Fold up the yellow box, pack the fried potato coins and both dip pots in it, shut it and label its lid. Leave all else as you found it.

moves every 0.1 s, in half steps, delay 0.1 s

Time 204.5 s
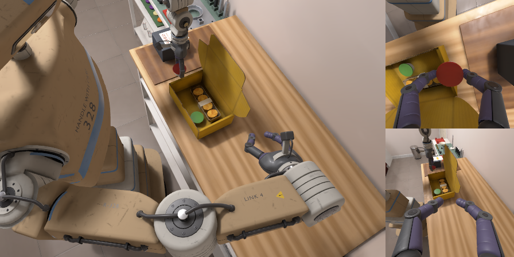C564 R556649317486557581599502516025t500479646i500521647e506606258 L502705413502600492475508596046t500531645i500468646e467613457

L528502424499470498500
L526506430500470500500
L521512438500476500500
L516516450499484498500
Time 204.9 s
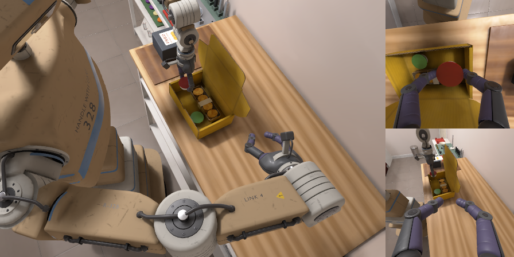C564 R556649317486557581599502516025t500479646i500521647e506606258 L509706398503600493456508589046t500531645i500468646e476615444

L508510471499492498500
L502502490
hold
hold
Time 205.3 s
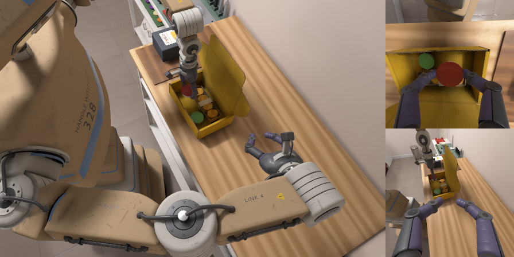C564 R556649317486557581599502516025t500479646i500521647e506606258 L511708392504600493451508587046t500531645i500468646e480617438

hold
hold
L497498504
hold
hold
